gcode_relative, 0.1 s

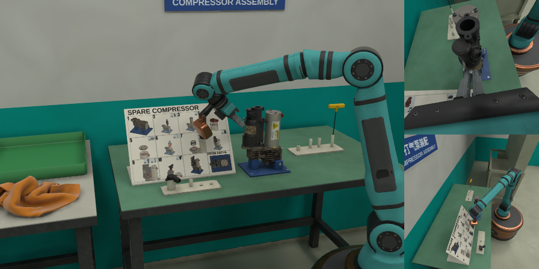R 548 327 949, -6 -68 -73, -100 7 1, 7. Camera -814 1163 1444, 85 -42 -32, -44 -90 0

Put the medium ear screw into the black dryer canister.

G91 G1 X-0.2 Y-0.7 Z0.0 A0.7 B-0.5 C0.0 S0.1
